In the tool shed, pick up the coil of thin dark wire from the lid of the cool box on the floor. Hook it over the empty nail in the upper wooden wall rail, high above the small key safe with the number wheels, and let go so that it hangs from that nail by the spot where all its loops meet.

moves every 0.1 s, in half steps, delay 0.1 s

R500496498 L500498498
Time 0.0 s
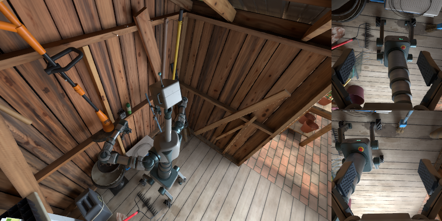C548 R496815509501600500558500581096e570772535 L419814441500600500558500582096e398771365

B500495500
L500498496 B500482500
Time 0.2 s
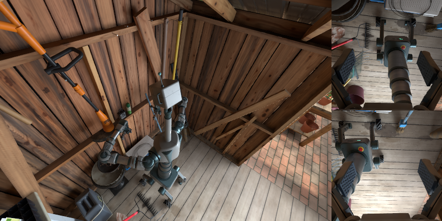C548 R496815509501600500558500581096e570772536 L419814441500600500558500582096e398771366

B500469500
B500466500
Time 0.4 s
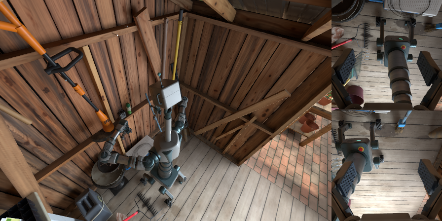C548 R497815510502600500558499581096e572772538 L420815443501600501558499582096e399771368

B500474499
hold
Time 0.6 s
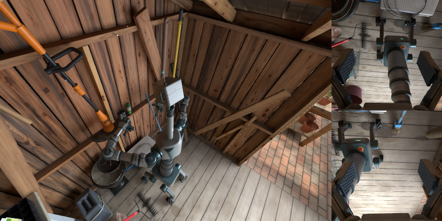C548 R503815518501600500558500581096e577772543 L426814451500600500558500582096e404771374

R494494488
hold
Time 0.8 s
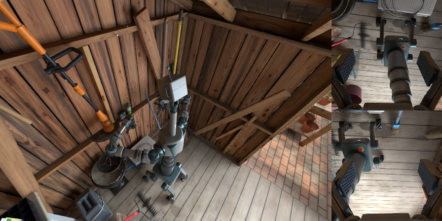C548 R507817523500600498559501581096e579772547 L429814456499600498558502581096e406771377

hold
hold
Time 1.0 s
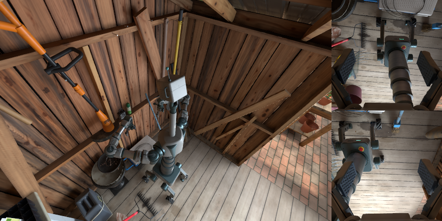C548 R504815519501600500558500581096e577772546 L426814452500600500558500582096e405771375

hold
hold
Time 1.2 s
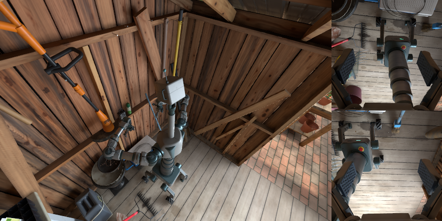C548 R503815517501600500558499581096e576772545 L425814450501600500558499582096e405771374

hold
hold
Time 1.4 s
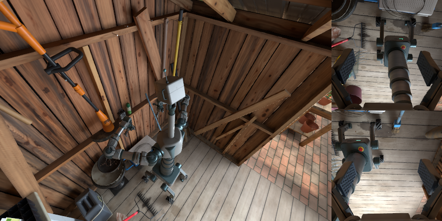C548 R504815519501600500559500581096e578772546 L426814452500600500558500582096e405771376

hold
R500500496 L500500496
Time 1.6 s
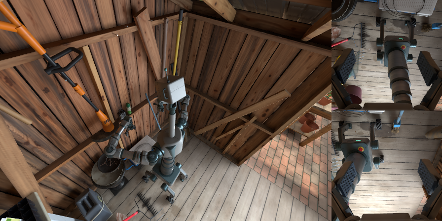C548 R505816520501600499559500581096e578772546 L427814453500600499558500582096e405771376

R498510494e490534506 L498512496e496538508
R498528496e486566509 L498530496e492570512
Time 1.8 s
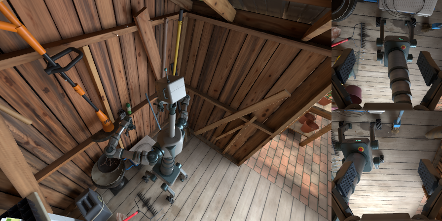C548 R504816520501600500559500581096e578772546 L427814452500600500558500582096e405771376

R498546498498500498500e484584509 L500548498500500498500e489588516
R498552500e486584509 L500552500e491588516
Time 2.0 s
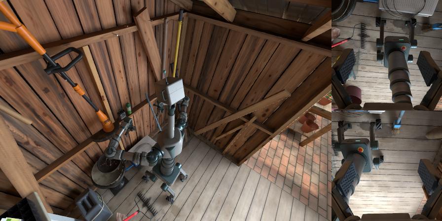C548 R504820519501600499558500581096e577779547 L426819452500600500558500582096e404778377

R502552498e488578508 L502552498e491582514
R504546496e490572508 L502546496e492574512
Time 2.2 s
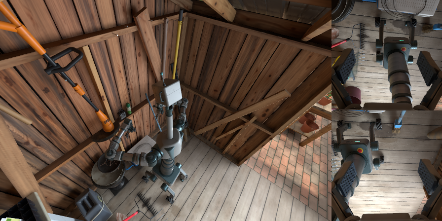C548 R504828519502600499559500581096e575792548 L426827452501600499558500582096e403792379

R502542496e488570508 L502542496e491570514
R500536498e484570507 L500536498e491568516
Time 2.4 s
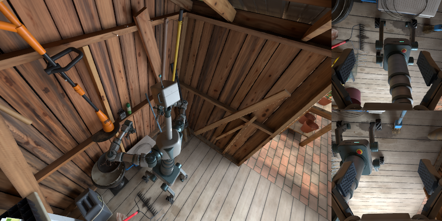C548 R504832519502600499558500581096e575796548 L426831452501600500558500582096e402796379

R500526498e482566509 L500526498e491560518
R502508496502500502500e484546505 L502508498e495538514
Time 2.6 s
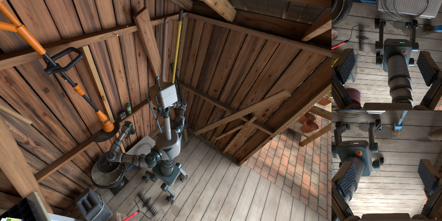C548 R504836519502600499559500581096e574803549 L426835452501600500558500582096e401803380

L502496496e500516508
hold
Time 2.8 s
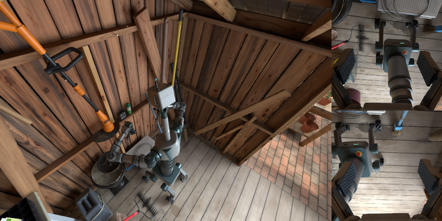C548 R504837520500600500559500581096e572809550 L426835452501600500558500582096e400808382

hold
hold
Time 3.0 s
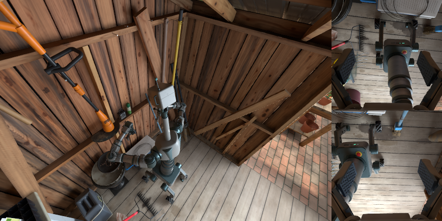C548 R504836519500600500559500581096e572809550 L427835452500600500558500582096e401808382

hold
R494502500498502500500
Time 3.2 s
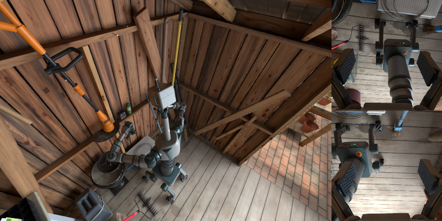C548 R504837519501600500559500581096e572809550 L426835452501600499558500582096e401808382

R476512503496506502500
R450532508494510506500
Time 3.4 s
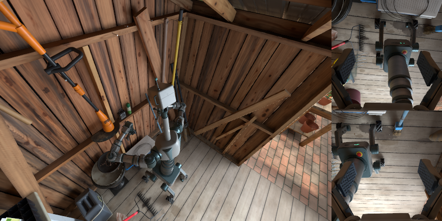C548 R502838520500600498560501580096e571810550 L426835452501600499558500582096e401808382

R421556515490516508500e458544504
R401586522488524510500e442564498
